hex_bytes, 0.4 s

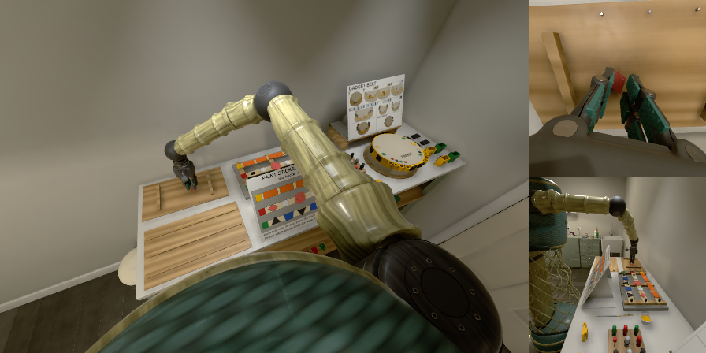R -376 776 604, 0 100 -1, -100 0 -4, 21. Base. Head -27 50. Camera 822, 0 76 65, 100 0 0

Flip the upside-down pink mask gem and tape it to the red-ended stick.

7FB7F181F7FE7FF510951800800800800800
